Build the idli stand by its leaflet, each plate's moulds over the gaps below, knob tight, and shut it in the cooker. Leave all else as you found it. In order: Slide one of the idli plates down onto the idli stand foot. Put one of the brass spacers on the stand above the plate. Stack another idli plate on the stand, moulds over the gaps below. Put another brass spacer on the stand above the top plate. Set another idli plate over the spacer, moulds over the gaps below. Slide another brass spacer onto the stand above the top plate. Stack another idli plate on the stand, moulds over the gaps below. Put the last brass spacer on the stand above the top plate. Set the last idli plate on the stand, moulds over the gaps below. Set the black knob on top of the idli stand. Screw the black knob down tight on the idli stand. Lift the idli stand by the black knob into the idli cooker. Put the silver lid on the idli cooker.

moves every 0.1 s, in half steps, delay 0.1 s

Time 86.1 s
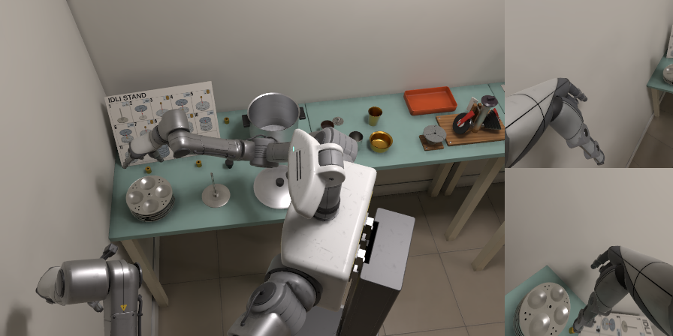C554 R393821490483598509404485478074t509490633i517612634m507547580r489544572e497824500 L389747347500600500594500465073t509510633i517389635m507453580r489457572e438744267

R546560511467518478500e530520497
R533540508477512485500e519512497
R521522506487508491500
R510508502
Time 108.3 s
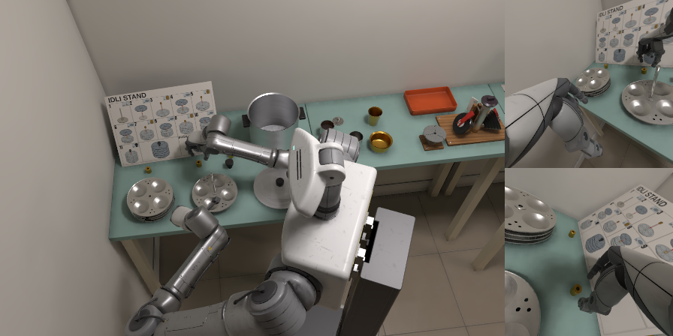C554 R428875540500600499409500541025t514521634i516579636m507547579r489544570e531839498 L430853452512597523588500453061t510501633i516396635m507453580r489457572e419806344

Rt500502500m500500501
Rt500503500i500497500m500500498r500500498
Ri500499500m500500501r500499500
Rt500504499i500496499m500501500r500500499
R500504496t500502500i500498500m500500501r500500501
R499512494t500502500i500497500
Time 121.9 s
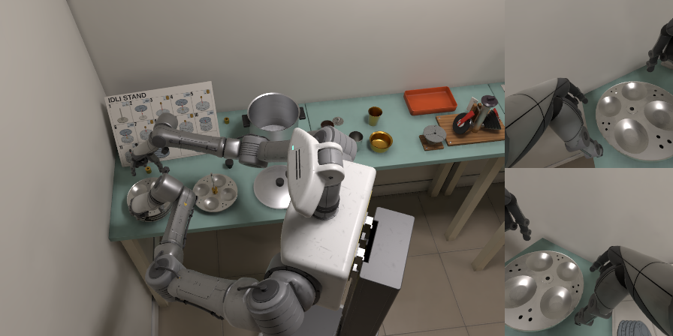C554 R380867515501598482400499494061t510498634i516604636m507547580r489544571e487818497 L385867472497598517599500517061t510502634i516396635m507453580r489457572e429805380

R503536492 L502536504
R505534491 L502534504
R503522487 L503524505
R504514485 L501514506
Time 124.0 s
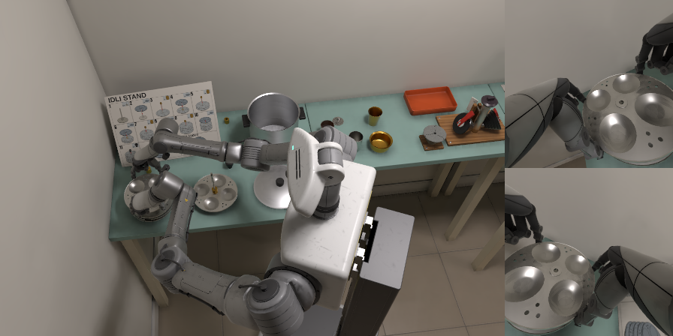C554 R382868512500599483400500495064t510497634i514606635m507547576r489544568e490821496 L385868476497599517599501517065t510504633i514393635m507453576r489456568e431804385

R539472494500508500500 L530468503502508499500
R555460498498512501500 L541458507502512499500
R570448497498514501500 L553448508500516500500
R580442499497516499500 L560440508500518500500e482484491
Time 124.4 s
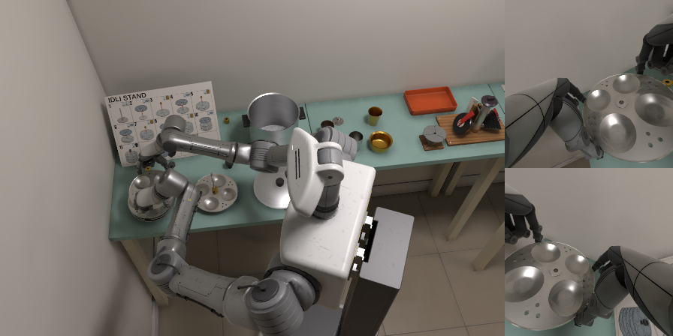C554 R392861513498599483400499502064t510497634i514606635m507547576r489544568e500827498 L393861477498599517600501509065t510504633i514393635m507453576r489456568e428803381

R585438501499518498500 L563434511502520499500e480480492
R587440500499518498500 L563436511502520499500e485480496
R586442498499518498500 L563440511500520500500
R589450499497518499500 L568448511500520500500
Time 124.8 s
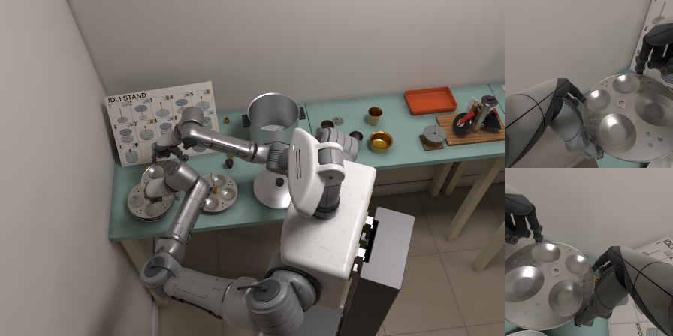C554 R409849514496599484401499515064t510497634i514606635m507547576r489544568e514833499 L405849478500598517600501496065t510504633i514393635m507453576r489456568e425800379

R593462499497518499500e557524494 L573458513499520498500
R598472499499518498500 L576470514501520497500
R599484498499518498500 L580482514502520499500
R600492500499518498500 L583492515502518499500e511502517
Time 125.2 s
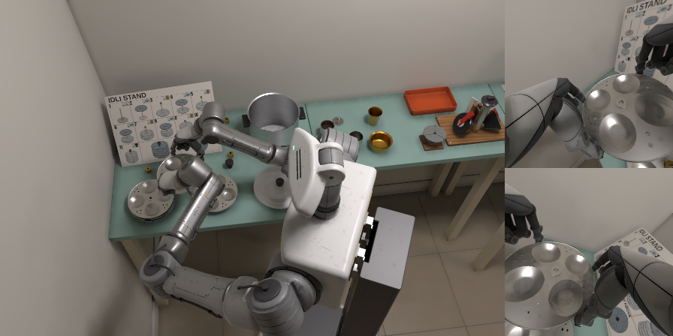C554 R428843516494599484404499529064t510497634i514606635m507547576r489544568e528838498 L419844481502598517598501483065t510504633i514393635m507453576r489456568e425800380

R596500500499514498500 L582498513500516500500
R587502500499512498500 L576500514500514500500
R571506499499508498500 L565504510
R554508496 L553504508501506497500
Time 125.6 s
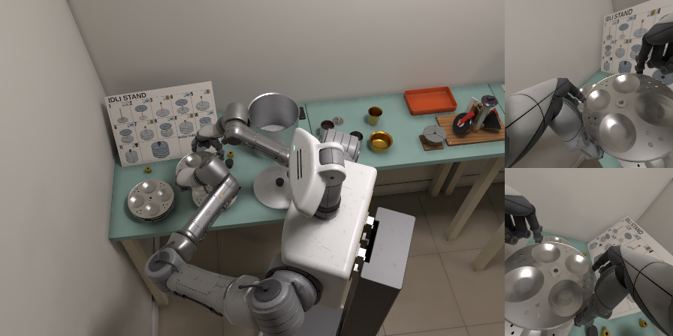C554 R445844517493599485407499537064t510497634i514606635m507547576r489544568e543842495 L434844483503599517597501474065t510504633i514393635m507453576r489456568e428801383

R533506495 L536504505
R519502493 L524502504
R508500494
R504500494498500501500
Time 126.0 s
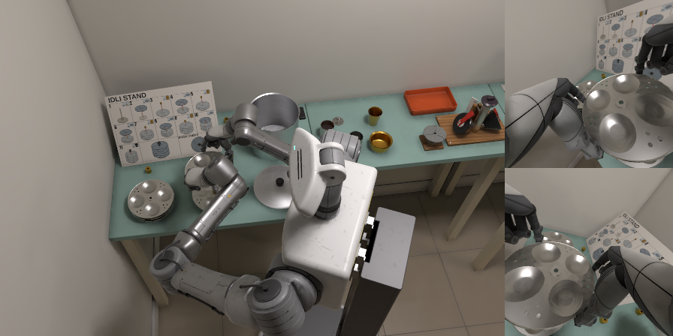C554 R450845517493599485407499538064t510497634i513606635m507547576r489544568e547842494 L438845484504599516596500473065t510504633i514393635m507453576r489456568e430803384

R501498493
hold
R500496491500500500500
hold
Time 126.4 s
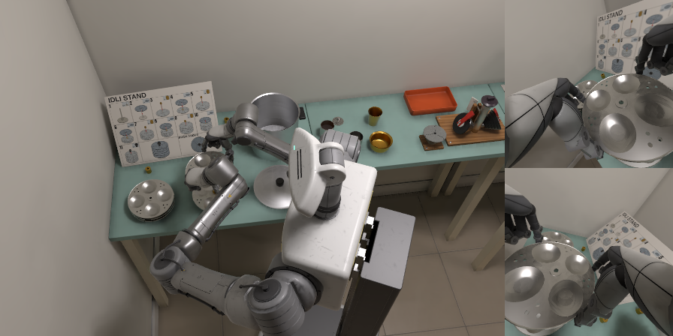C554 R450845518493599484408499538064t510497634i513606635m507547576r489544568e548842494 L438846484505599516596500473065t510504633i514393635m507453576r489456568e430803384

hold
R501500493 L507498501
R501504493 L507502501
R503508492 L507508501
R503512492 L507510501
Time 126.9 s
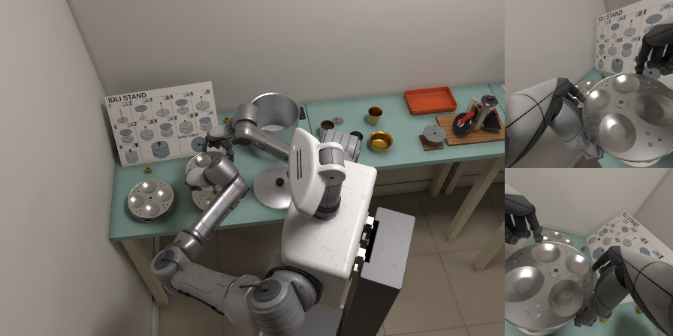C554 R451846518493599484408499538064t510496634i513606635m507547576r489544568e549843493 L439846484505599516596500473065t510504633i514393635m507453576r489456568e431804384

R503512492 L507510501e503498505
R501510493 L507508501
R499508494 L505506502
R498508492 L505506502
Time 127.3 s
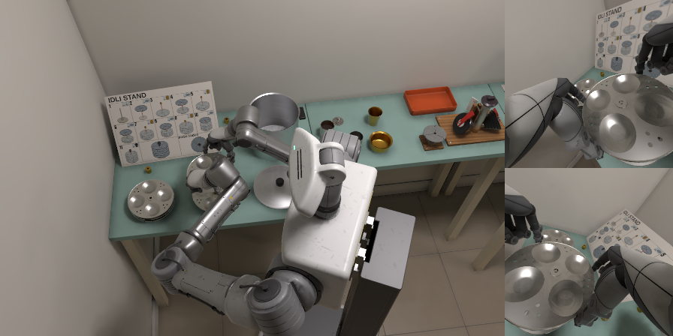C554 R451849518493599484408500538064t510496634i514606635m507547576r489544568e550843492 L439849484505599516596500473065t510504633i514393635m507453576r489456568e431804384

R498506492 L504504500
R500504491 L504502500
hold
hold
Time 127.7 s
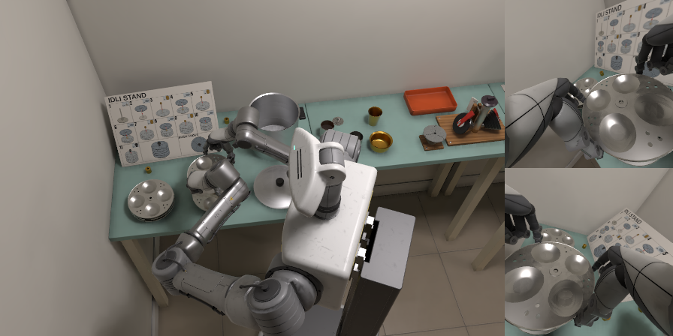C554 R451850518493599484408499538064t510496634i514605635m507547576r489544568e550843492 L439850484505599516596500473065t510504633i514393635m507453576r489456568e431804384

hold
R498510492 L504508500
R498526492 L504524500
R500548491 L505548502
R501566493 L504566503e518524500
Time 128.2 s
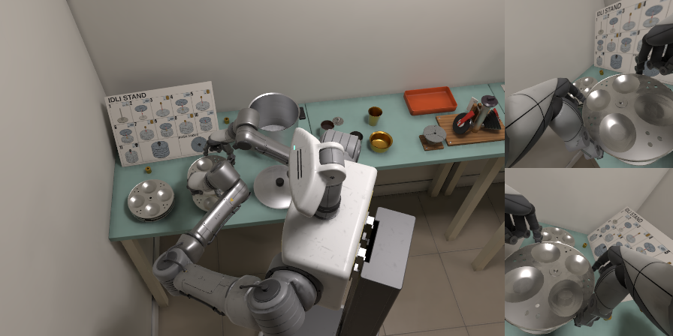C554 R451853518493599484408499538064t510496634i514605635m507547576r489544568e551844491 L439853484505599516596500473065t510504633i514393635m507453576r489456568e432806384

R498578492 L505576502e521526501
R500578491 L504574500e522526500
R500564491 L504562500e521522501
R500548491 L504546500t500497500i502504501
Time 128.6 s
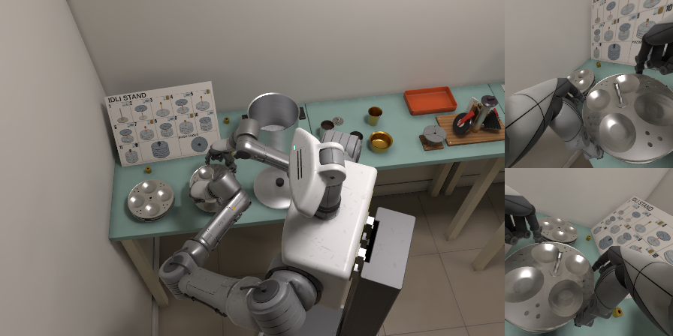C554 R451869518493599484408500538064t510496634i514606635m507547576r489544568e555846484 L439869484505599516596500473065t510504633i514393635m507453576r489456568e436812383

R499530494t500502500i503498501m500500501 L504526500t500499500i501501500
R501514497t500499500i503501501m500500503r500500502 L503512496t500500501i500499500
R502502504t499497500i502503501m500500504r500500503 L500502491t500500501
R505498511r500500503 L497498484t500501500i500499500
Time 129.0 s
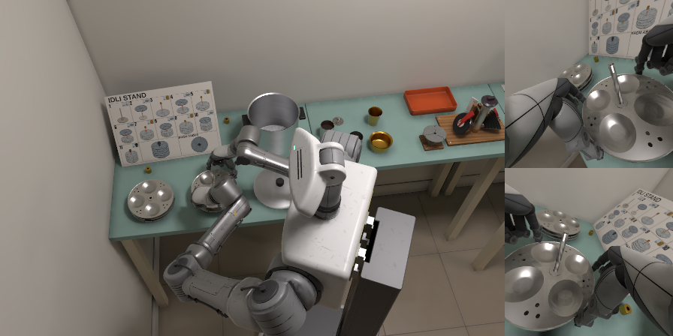C554 R451875518493598484408500538064t510496634i515606635m507547577r489544568e556847483 L439875483505599516596500472067t510505633i513392634m507453576r489456568e438814383

R508496521i501501500m500500502 L492496475i500499500
R510496524 L492496470t500502499i501498500m500500502r500500501
R511494522 L492496475t500501500i502500501m500500503r500501502
R507494514t500502500 L495494480t500497500i502505501m500500504r500501504
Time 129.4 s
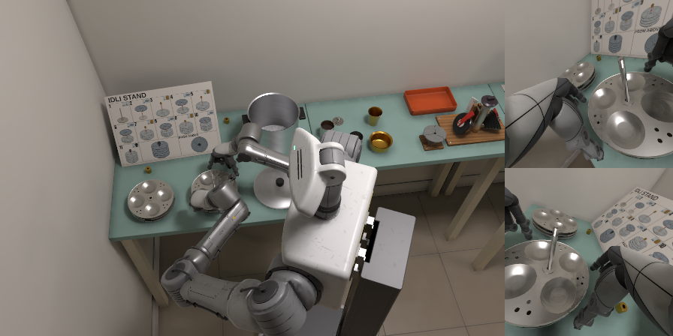C554 R452875522493598484408499538068t509493634i516608636m507547580r489544571e557846485 L438874480505598517596500472069t509506633i514390634m507453576r489456568e436814379

R507492514504502498500t501505500i500497500 L497488479500502500500t500495501r500501502e483492484
R506488522509504496500t501508500i500493500 L496480473502506499500t500495501i501504501m500500499r500500499e476488474
R510480535514510493500t502509500i500491500e485498510 L488466457504510498500t500498500i501500500m500500501r500500501e463484451
R512474547520514490500t502510500i500494499 L483454442505512497500t500498500i500502500m500500501r500500501e454480433
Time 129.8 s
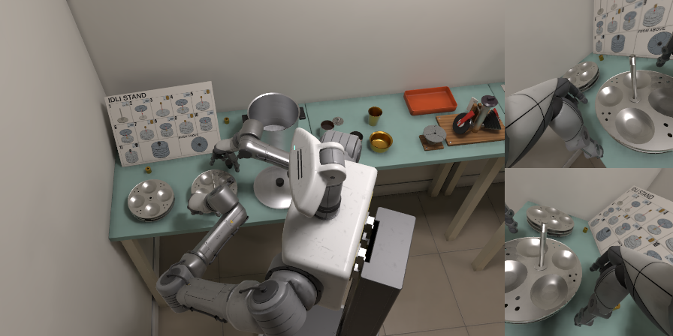C554 R454873526494599487408500539061t510499634i516604637m507547580r489544571e557845487 L437873475505598517596500471062t510502634i516395636m507453579r489457570e432813374

R516480555522516487500t502510500i500494499 L481444429505514497500t500498500m500500499r500500499e450474420
R516492559524516486500t502511500i500492500 L480442427505516497500t500501500i500500499m500500501r500500501e451468415
R516510559524514486500t502511500i500490500 L482442431505518497500t500501500i500499500m500500501r500500501e456466415
R513522554525514488500t502510500i500490500 L483448437505516497500m500500501r500500501e463466420
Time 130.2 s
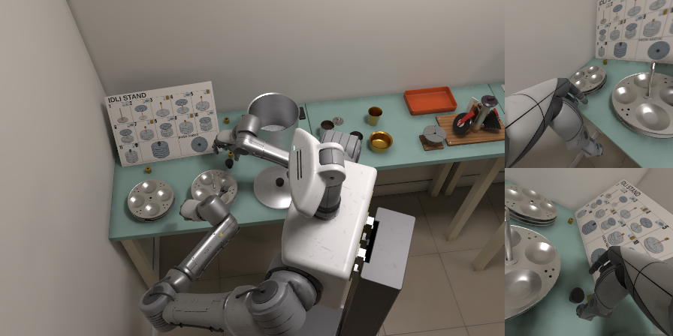C554 R457871539503600503413501550041t512513634i517593636m507547580r489544571e554844490 L433861461509597521592500460060t510501634i516397635m507453580r489457571e421807354

R511520541520510490500t502509500i500489500 L487460451505512497500e474472437
R508514525513508494500t501507500i500489500 L492474466
R505506511t500499500i500497500m500500499 L497486481501504497500
R504502503t499500500i500498500m500500498r500500498 L500494491
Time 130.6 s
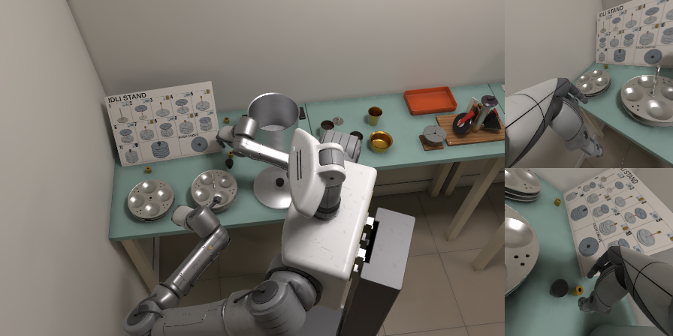C554 R459874548509599514417500556024t514523634i517579636m507547580r489544571e553844490 L430854453511597523589501454061t510502634i516396636m507453580r489457571e417803345

R502500499502500499500t500498500i500497500m500500501r500500501
Rt501503500m500500501r500500501 L501498497
Ri500496499m500500501r500500501
R501496497t500504500i500497499m500500498r500500498
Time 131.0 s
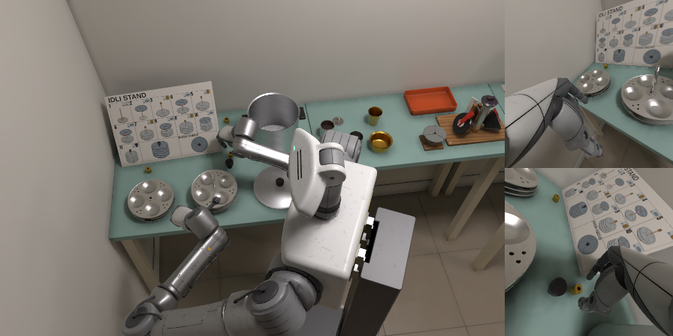C554 R459875548510598514417500556023t514523634i517577636m507547580r489544571e553844490 L430853452513597523588500453061t510502634i516396636m507453580r489457571e417803344

Rt500501500i499500500m500500501r500499500
Rt500502500i500498500m500500499r500500499
R501498497t500501500i499500500m500500501r500500501
R501504497i500499500
R499512498t500506499i500495499m500500499r500500499
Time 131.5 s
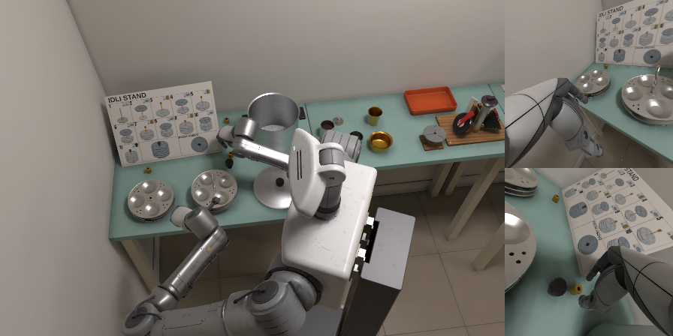C554 R459875548510598514417500556019t514526634i517575635m507547579r489543570e553844490 L430853452512597523588500453061t510502634i516396636m507453580r489457571e417803344

R499524498t500501500i500501500m500500501r500500501
R498530496t500504499i500496499m500500499r500500499
R498532496t500498501i500501501m500500501r500500501
R499528498t500500501
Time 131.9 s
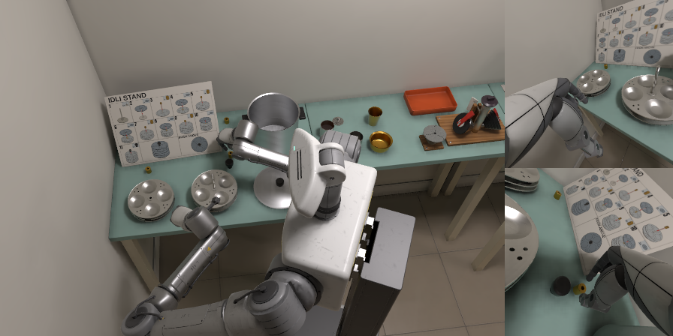C554 R459880548510598514417500556014t515529634i517573635m507547579r489543571e552845489 L430853452512597523588500453061t510502634i516396636m507453580r489457571e417803344

R499520498t501503501i500498501
R501512497t501505500i500495500
Rt501506500i500494500
Rt501505500i500494500
